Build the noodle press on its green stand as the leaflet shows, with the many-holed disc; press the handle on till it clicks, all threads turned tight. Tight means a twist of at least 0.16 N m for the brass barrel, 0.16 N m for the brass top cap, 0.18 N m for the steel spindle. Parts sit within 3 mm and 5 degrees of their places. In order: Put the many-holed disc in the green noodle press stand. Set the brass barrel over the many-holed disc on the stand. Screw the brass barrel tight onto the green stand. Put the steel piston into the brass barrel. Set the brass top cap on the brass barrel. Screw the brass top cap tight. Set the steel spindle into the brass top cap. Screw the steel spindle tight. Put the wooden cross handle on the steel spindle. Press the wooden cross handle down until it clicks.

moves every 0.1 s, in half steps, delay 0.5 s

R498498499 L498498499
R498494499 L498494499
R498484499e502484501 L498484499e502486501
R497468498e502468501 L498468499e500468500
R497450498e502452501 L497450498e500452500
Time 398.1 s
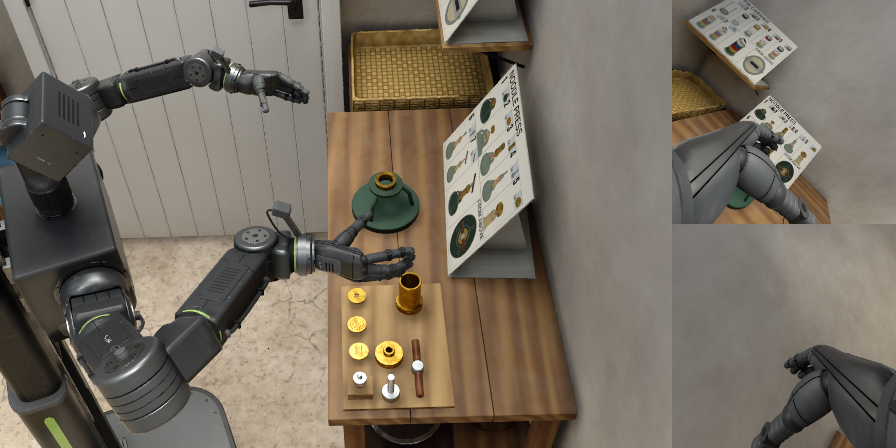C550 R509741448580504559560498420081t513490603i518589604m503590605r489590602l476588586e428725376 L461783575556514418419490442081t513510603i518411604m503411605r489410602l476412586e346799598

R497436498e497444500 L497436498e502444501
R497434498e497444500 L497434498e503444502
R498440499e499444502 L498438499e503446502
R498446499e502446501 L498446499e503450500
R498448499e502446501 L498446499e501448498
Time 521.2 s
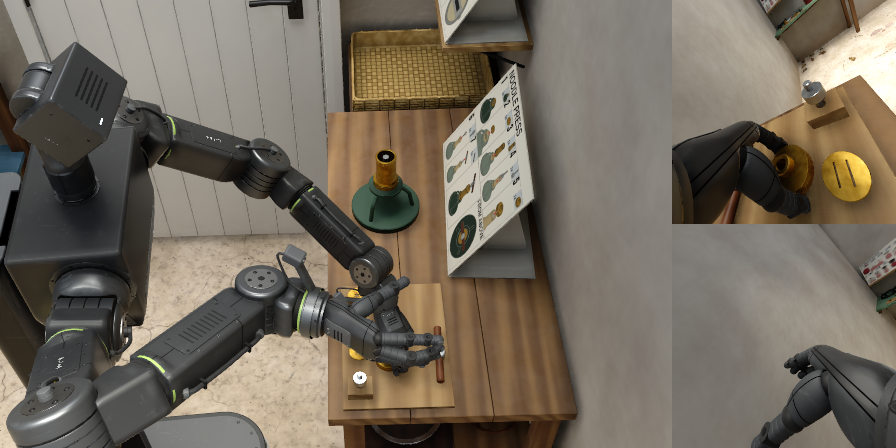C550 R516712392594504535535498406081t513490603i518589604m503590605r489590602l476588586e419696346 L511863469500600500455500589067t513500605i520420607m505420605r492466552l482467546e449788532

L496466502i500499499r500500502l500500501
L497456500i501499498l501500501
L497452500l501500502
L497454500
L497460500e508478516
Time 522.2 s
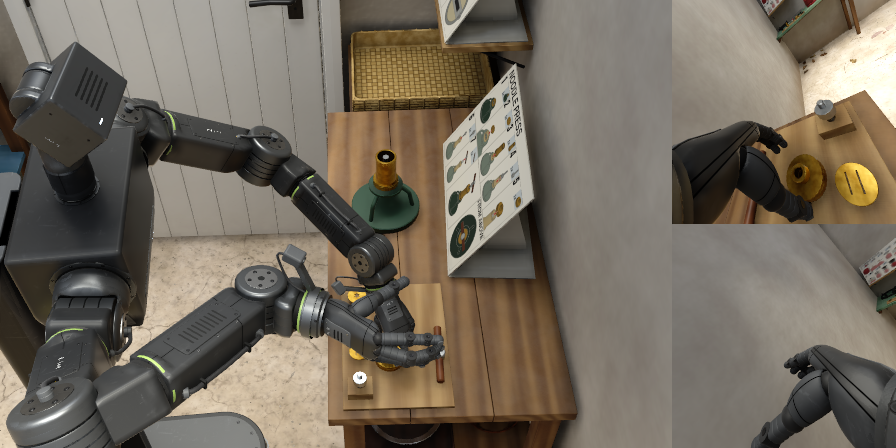C550 R516712392594504535535498406081t513490603i518589604m503590605r489590602l476588586e419696346 L511852469500600500455500589070t513502605i520420605m505419605r492466555l483467549e450783538

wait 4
L497504500
L497510500
L497522498
L497530498
L497538498
L497538500
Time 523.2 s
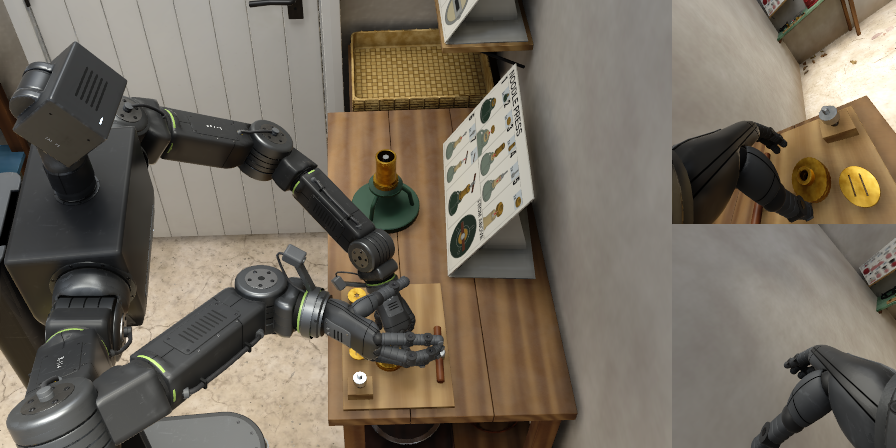C550 R516712392594504535535498406081t513490603i518589604m503590605r489590602l476588586e419696346 L512850469500600500455500589070t513502605i520419605m505419605r492466555l482467550e451782538

L497536500
L497534500
L499526502
L499518502t500498500i500503500m500502500
Lt500496500i500505500m500505500
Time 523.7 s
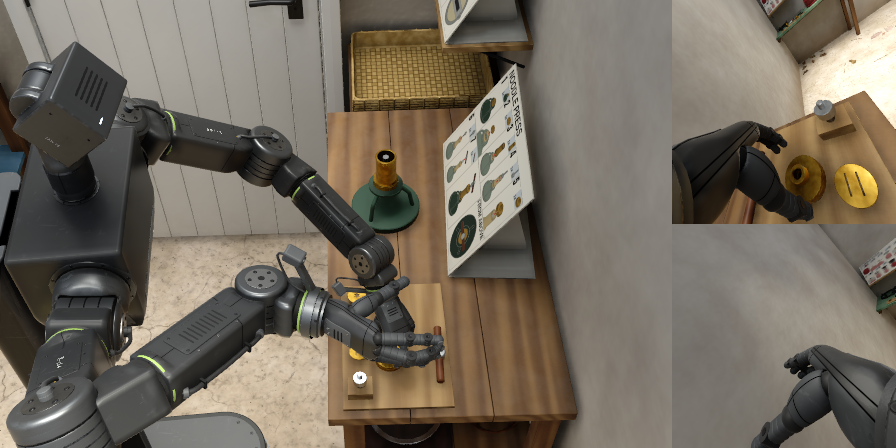C550 R516712392594504535535498406081t513490603i518589604m503590605r489590602l476588586e419696346 L511856469500600500455500589070t513502605i520419605m505419605r492466555l482467550e450785535

L499504502
Lt500496500i500505500m500505500
Lt499496500i500505500m500505500
Li500505500m500505500
Lt500496500i500505500m500505500
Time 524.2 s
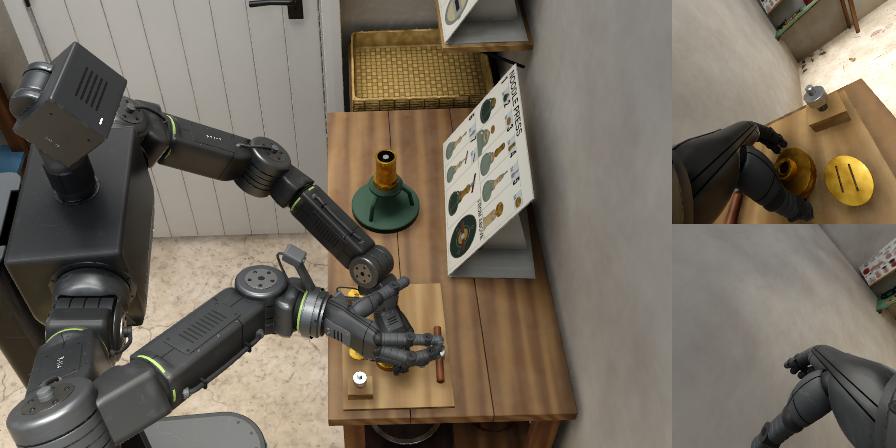C550 R516712392594504535535498406081t513490603i518589604m503590605r489590602l476588586e419696346 L511862469500600500455500589068t513501605i520421605m505420605r492466555l482467550e449787532

Li500505500m500502500
Lt500501500i499500500
L496498502t500495500i499502500m500503499r500500499l500500499
Lt500489500i499505500m500506499r500500498l500500498
Lt501484499i500508500m500507499r500500497
